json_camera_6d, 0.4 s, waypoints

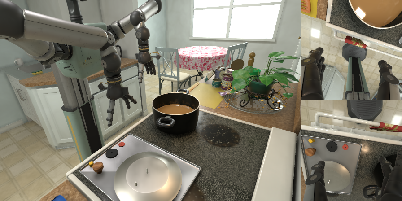R -138 58 769, 6 89 46, 42 -44 79, 126, tips 0 -76 145, 23 101 130, 0 74 147, -23 101 130. L -27 -143 1012, 6 89 46, -42 44 -80, 126, tips 0 76 145, 23 -74 147, 0 -74 147, -23 -74 147. Base. Camera 550, -6 -89 -45
{"right": {"position": [-0.138, 0.058, 0.769], "rotation": [-0.905, -0.141, 0.400, 0.420, -0.438, 0.795], "gripper": 0.126, "thumb": [0.000, -0.076, 0.145], "index": [0.023, 0.101, 0.130], "middle": [0.000, 0.074, 0.147], "ring": [-0.023, 0.101, 0.130]}, "left": {"position": [-0.027, -0.143, 1.012], "rotation": [0.906, 0.141, -0.400, -0.419, 0.438, -0.795], "gripper": 0.126, "thumb": [0.000, 0.076, 0.145], "index": [0.023, -0.074, 0.147], "middle": [0.000, -0.074, 0.147], "ring": [-0.023, -0.074, 0.147]}, "base": [0.000, 0.000, 0.000]}

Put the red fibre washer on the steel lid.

{"right": {"position": [-0.143, 0.070, 0.754], "rotation": [-0.905, -0.138, 0.402, 0.420, -0.438, 0.795], "gripper": 0.117, "thumb": [0.000, -0.067, 0.145], "index": [0.023, 0.103, 0.129], "middle": [0.000, 0.065, 0.147], "ring": [-0.023, 0.103, 0.129]}, "left": {"position": [-0.027, -0.143, 1.012], "rotation": [0.906, 0.141, -0.400, -0.419, 0.437, -0.796], "gripper": 0.126, "thumb": [0.000, 0.076, 0.145], "index": [0.023, -0.074, 0.147], "middle": [0.000, -0.074, 0.147], "ring": [-0.023, -0.074, 0.147]}, "base": [0.000, 0.000, 0.000]}
